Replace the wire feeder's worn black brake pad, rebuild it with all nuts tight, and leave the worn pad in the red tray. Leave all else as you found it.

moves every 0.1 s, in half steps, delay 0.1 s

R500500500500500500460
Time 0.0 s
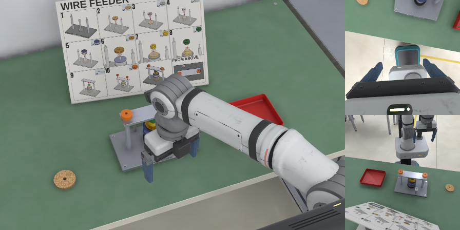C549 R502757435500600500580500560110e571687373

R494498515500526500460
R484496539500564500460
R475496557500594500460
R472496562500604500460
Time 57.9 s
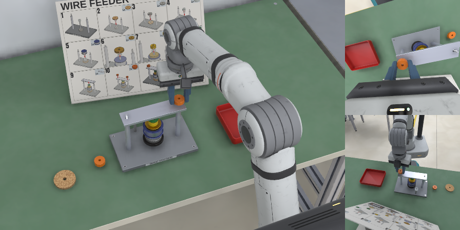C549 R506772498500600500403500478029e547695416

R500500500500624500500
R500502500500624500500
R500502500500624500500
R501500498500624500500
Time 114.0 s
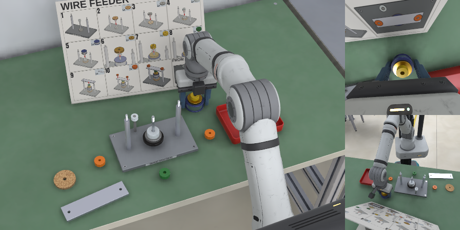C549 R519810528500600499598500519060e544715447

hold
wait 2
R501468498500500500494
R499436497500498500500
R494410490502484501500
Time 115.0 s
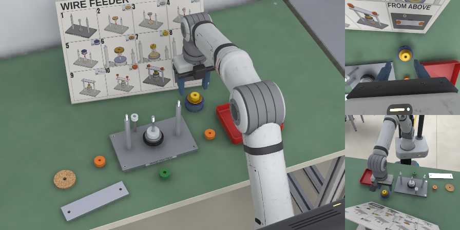C549 R516789525500600500591500541061e545708439

R444442430498420499500
R442456426498422499500
R437468422498422499500
R436490421500422500500
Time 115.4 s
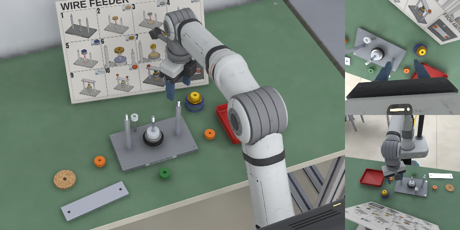C549 R505777510500600500555500584061e543701427

R438514424500420500500
R450548437499420502500
R463576455497424501500
R479592475498436499500
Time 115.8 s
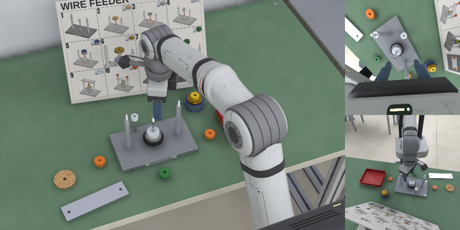C549 R492780495500600500500500600061e540697419

R489594490500450500500
R497574496499470502500
R500548500
R502522501
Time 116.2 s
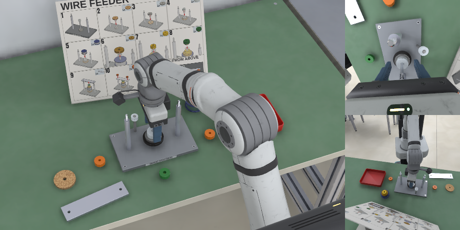C549 R490798491501600499464501593061e537700422

hold
hold
hold
R500500500500500500460
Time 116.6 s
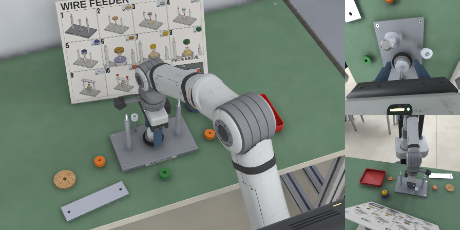C549 R490801491500600499464501593061e536701423

R500500500500500500460
R500500500500500500460
R500500500500500500460
R499500502502500501490
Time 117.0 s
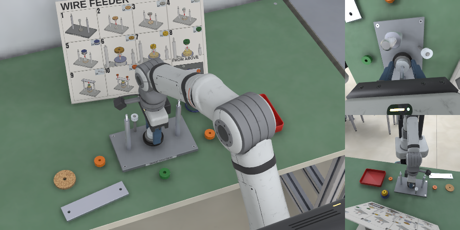C549 R490801491500600499464501593046e536701423

R499500502502500501490
R499500502500500500490
hold
hold
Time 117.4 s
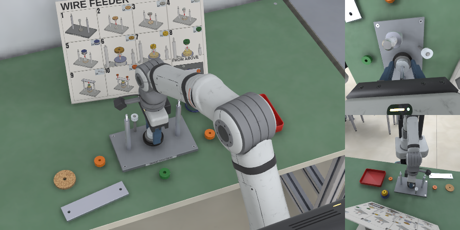C549 R490801491500600499464501593045e536701423

hold
hold
R500474500
R500448500
R500420500
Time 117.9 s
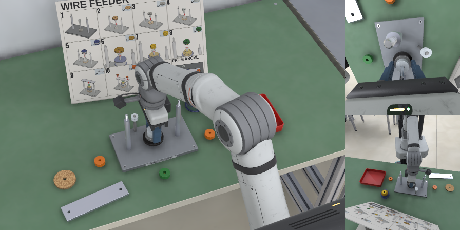C549 R490798491500600499464501593045e536700422

R500408500
R500404500
R498410504500504500500
R495440522501526498500
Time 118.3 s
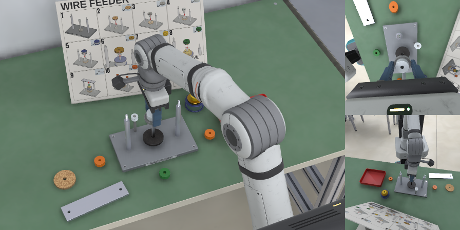C549 R490779491500600499464501593045e539697417

R490478545501552498500
R487518563500568500500
R486540569500574500500
R487550563502572501500
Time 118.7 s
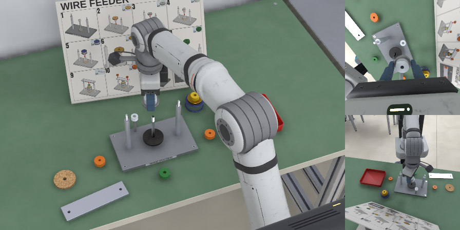C549 R487777501501600499501501600045e537700423

R489552555502566501500
R491550547502562501500
R491552543500558500500
R490552536500556500500
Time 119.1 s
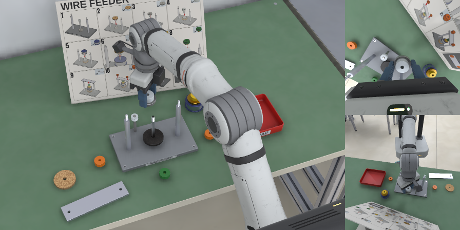C549 R485787512501600500547500588045e532709434

R493552530502554501500
R496550525502550501500
R496550520500548500500
R497552514500546500500
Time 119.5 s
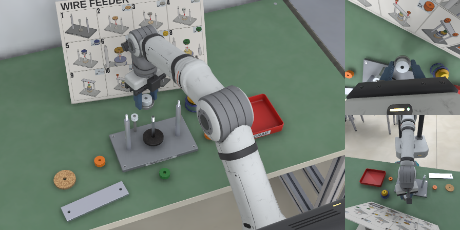C549 R484799519500600500576500565045e529715441

R498550508500542500500
R501540503502528501500
R500528500
R500514500
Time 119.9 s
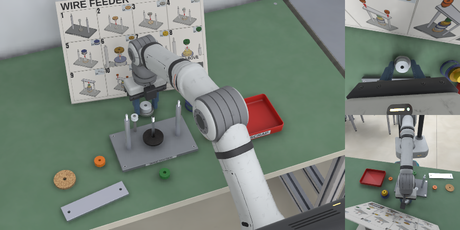C549 R483808520500600500590500544045e528719444

R500504500
hold
hold
R500502500500500500512
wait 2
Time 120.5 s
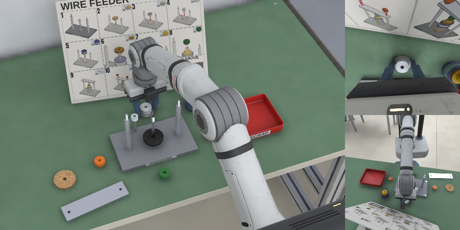C549 R483809520500600500590500544045e527720444

hold
hold
hold
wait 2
R500464500500500500516
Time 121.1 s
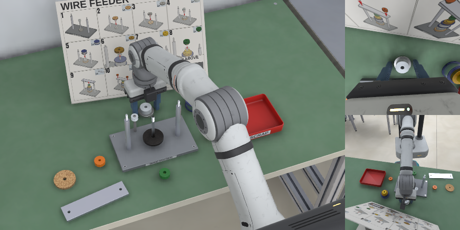C549 R483809520500600500590500544057e527720445

R502430496498500499500
R506406476488502493500
R512408452475506487500
R516426423467508485500
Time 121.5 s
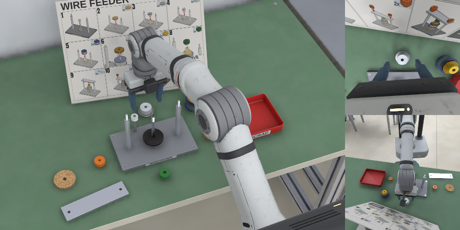C549 R484798518502600497590500543073e528717442

R524450399463508485500
R525482389463506485500
R521510396465506486500
R513548428474506489500
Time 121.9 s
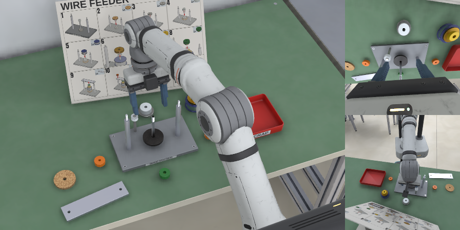C549 R488787500511596473592500539073e529713438

R507574465483504493500
R503574490
R502552496
R501526498
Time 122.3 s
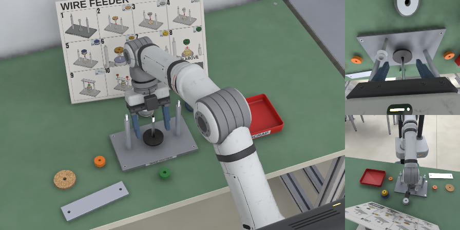C549 R490799491515591461593500536073e528715439

hold
hold
R503498499
R503498499500500500460
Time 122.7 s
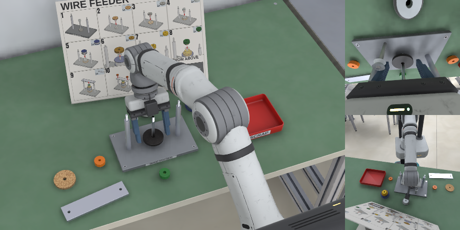C549 R490802490515591461593500536073e527716440

R500498500500500500460
R500500500500500500460
R500500500500500500460
R500500500500500500460
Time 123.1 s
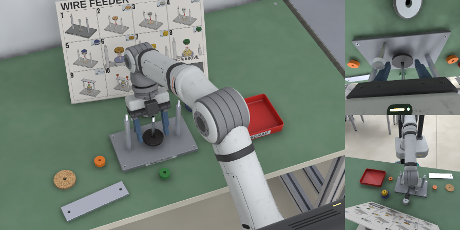C549 R490802490515591461593500536061e527716440

R500500500500500500490
R500500500500500500490
R500500500500500500490
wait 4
R500476500
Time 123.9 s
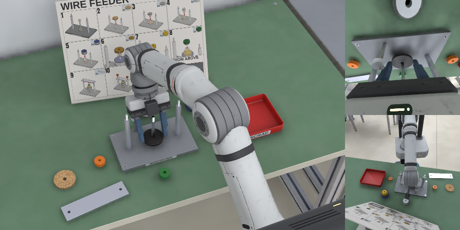C549 R490802490515591460593500536057e527716440

R500448500
R501420498
R500404500
R501396498
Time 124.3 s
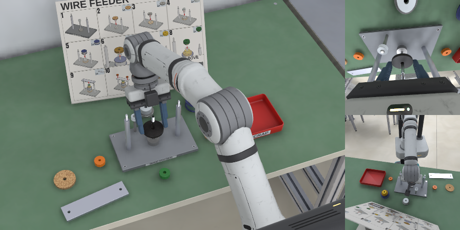C549 R490791490515591461593500536057e528713438

R505398498
R525408504
R551422511
R578452519
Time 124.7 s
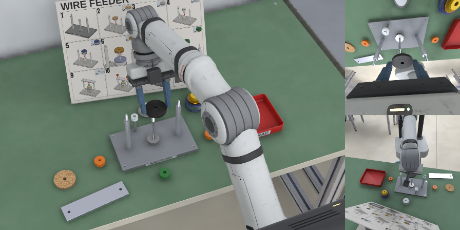C549 R493770491515591461593500536057e531710435

R596478524
R605502524
R605512524
R603522523
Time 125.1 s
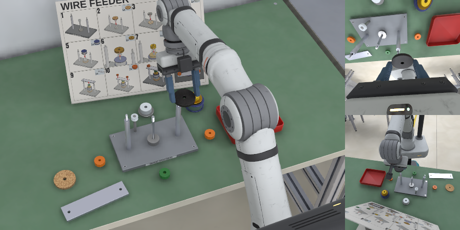C549 R513767496515591460593501536057e540706434

R602528525501500498500
R601534524
R598540525
R594548523
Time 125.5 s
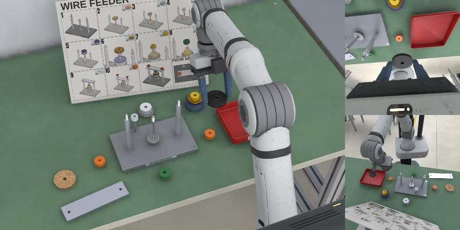C549 R531772500515591460593500536057e549705435

R590554523
R585562520
R577568518
R556572514
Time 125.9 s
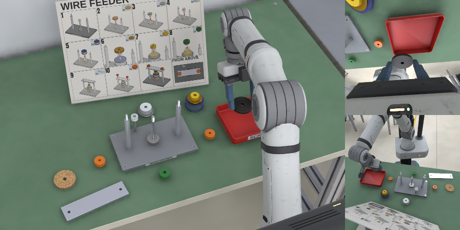C549 R552785505515590460593500536057e555707439

R536566510
R516544504
hold
hold
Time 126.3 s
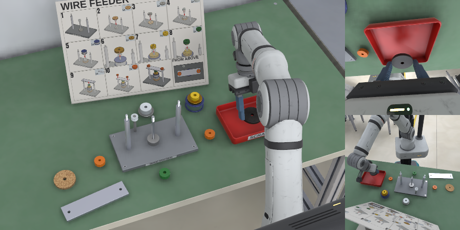C549 R559796507515591460593500536057e559710444

R500498500
R500504500
R500522500
R498542499
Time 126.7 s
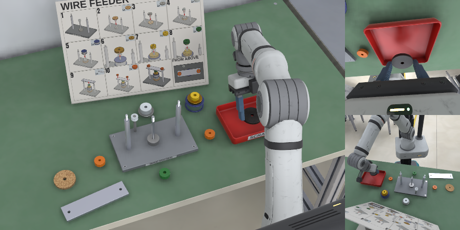C549 R559797507515591461593500536057e559710444

R499550502
R499542502
R500530500
R500520500
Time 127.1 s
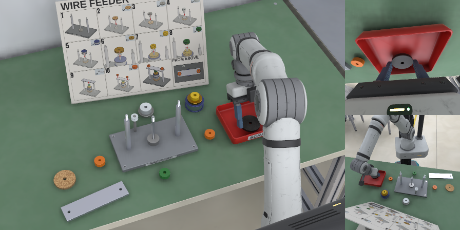C549 R559806507515590460593500536057e558713447

R500510500
hold
hold
R500500500
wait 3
R500500500500500500512
hold
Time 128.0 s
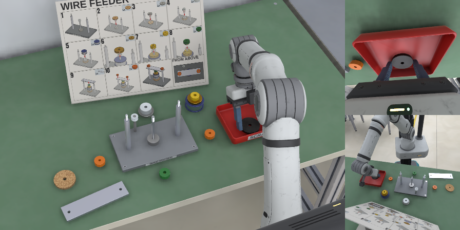C549 R559808507516591461593500536057e558713448

hold
hold
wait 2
R500462500500500500504
R495426497
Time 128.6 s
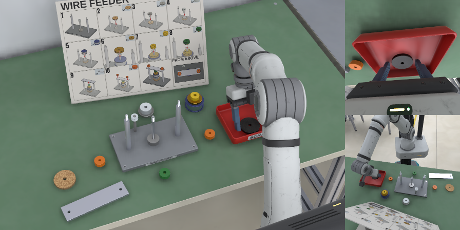C549 R559808507516591461593500536069e558713448

R471410487
R441418475
R415434469
R402450462
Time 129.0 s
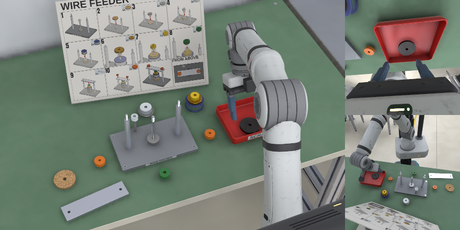C549 R553792505516591461593500536073e556708441

R394466460
R391474458
R389482457
R391486458
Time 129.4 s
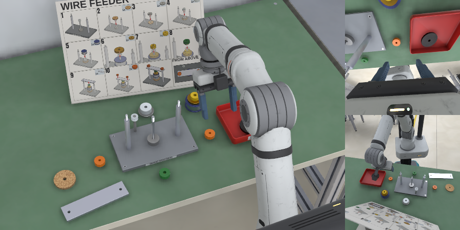C549 R531784497516591461593499536073e548704434

R388490459
R388492459
R389496457
R389498457
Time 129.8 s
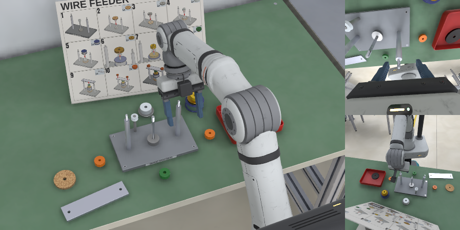C549 R508781488516591461593499536073e539704431

R389502457
R389504457
R389506457
R389510457
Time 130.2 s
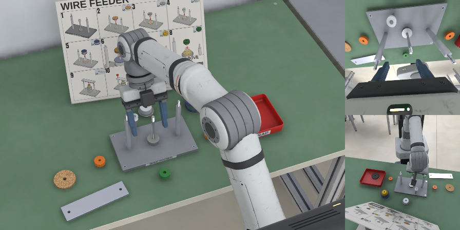C549 R488781480516591461593499536073e529707429

R390514460
R390516460499500502500
R391520458
R391524458
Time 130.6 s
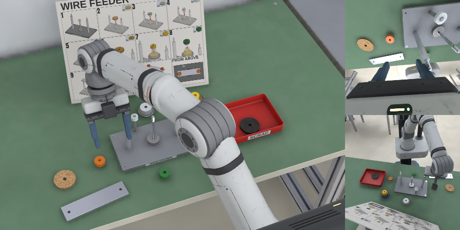C549 R465783471516591461593499536073e517713428

R394532460
R400540463
R419554469
R442558476
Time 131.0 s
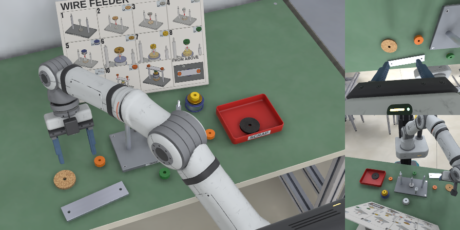C549 R440790462516590460593499536073e503723428

R470540489
hold
hold
hold
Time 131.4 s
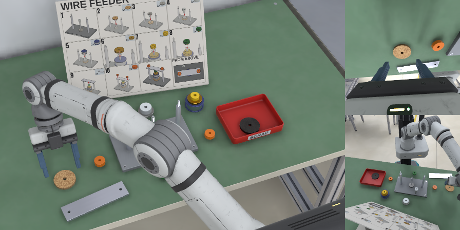C549 R432799458516590460593499536073e498730428

hold
hold
R500526500
R500552500
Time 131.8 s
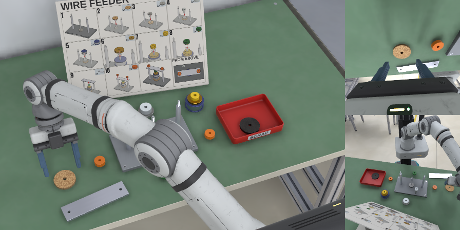C549 R433799459515591460593500536073e498729428

R500556500
R500538500
R501520498
hold
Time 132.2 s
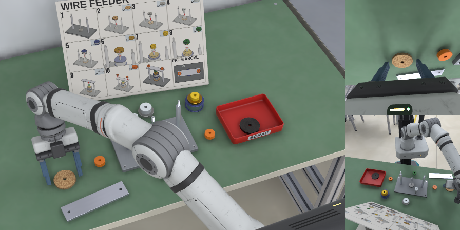C549 R433808458516590460593500536073e497732429

hold
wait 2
R500500500500500500460
R500500500500500500460
R500500500500500500460
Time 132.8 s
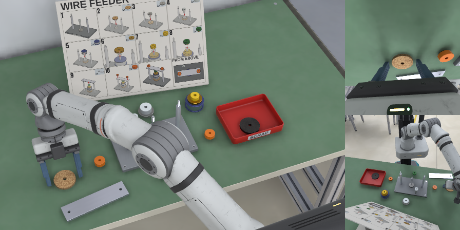C549 R433809458516590460593500536073e497732429

R500498500500500500460
R500498500500500500460
R501500498500500500490
R501500498500500500490
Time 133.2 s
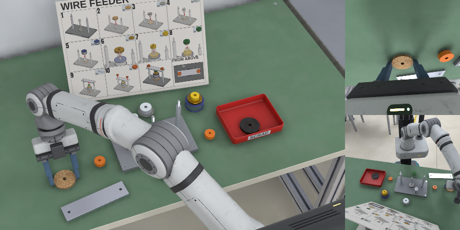C549 R433809458516590460593500536057e496732429

R500500500500500500490
hold
hold
hold
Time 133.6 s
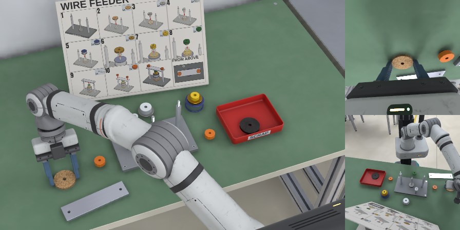C549 R433809458516590460593500536057e496732429

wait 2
R504472502
R509442505
R524416510
R538406518
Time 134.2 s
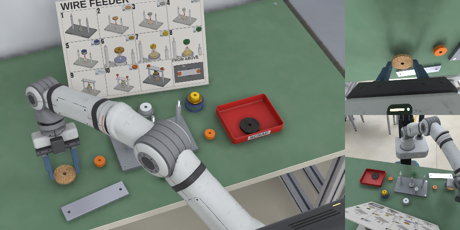C549 R434801459516591460593500536057e498730429

R551404527
R562408533
R571418537
R576426540
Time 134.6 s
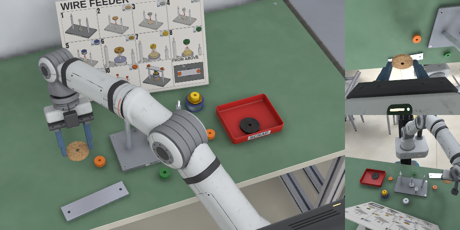C549 R445782465515591460593500536057e506722429

R581436543
R587442546
R591450550
R595460552
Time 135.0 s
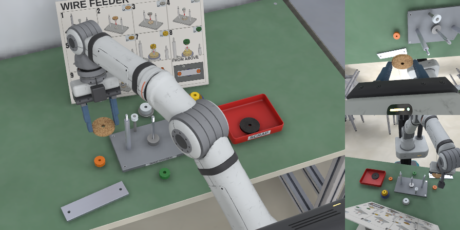C549 R462769475515591460593500536057e516715430

R596474553
R597488551
R590518548
R575546542
